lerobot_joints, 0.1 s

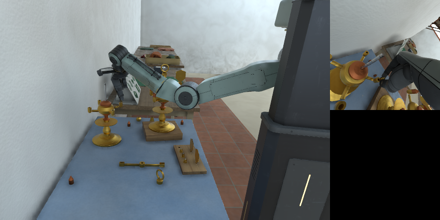R joints -79 58 61 -37 -98 34, 340 704 230, 13 -18 -98, 88 48 2, 0, tips 19 43 148, 22 69 150, 8 54 76, -13 51 67. Torso joints 569. Base. Camera -787 351 602, 93 10 -35, 13 -99 5
{"j1.pos": -78.9, "j2.pos": 58.2, "j3.pos": 61.0, "j4.pos": -36.6, "j5.pos": -98.3, "j6.pos": 33.8, "grip.pos": 0, "thumb_x.pos": 19.4, "thumb_y.pos": 43.0, "thumb_z.pos": 148.3, "index_x.pos": 21.6, "index_y.pos": 68.7, "index_z.pos": 149.8, "middle_x.pos": 8.0, "middle_y.pos": 54.4, "middle_z.pos": 76.1, "ring_x.pos": -13.4, "ring_y.pos": 51.4, "ring_z.pos": 67.4, "t1.pos": 568.9, "forward.pos": 0.0, "left.pos": 0.0, "turn_left.pos": 0.0}

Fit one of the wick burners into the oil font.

{"j1.pos": -78.8, "j2.pos": 58.1, "j3.pos": 61.0, "j4.pos": -36.4, "j5.pos": -97.4, "j6.pos": 34.4, "grip.pos": 0, "thumb_x.pos": 20.8, "thumb_y.pos": 56.0, "thumb_z.pos": 144.4, "index_x.pos": 23.5, "index_y.pos": 56.0, "index_z.pos": 145.2, "middle_x.pos": 8.0, "middle_y.pos": 54.4, "middle_z.pos": 76.0, "ring_x.pos": -13.4, "ring_y.pos": 51.1, "ring_z.pos": 67.7, "t1.pos": 568.9, "forward.pos": -0.1, "left.pos": 0.0, "turn_left.pos": 0.0}
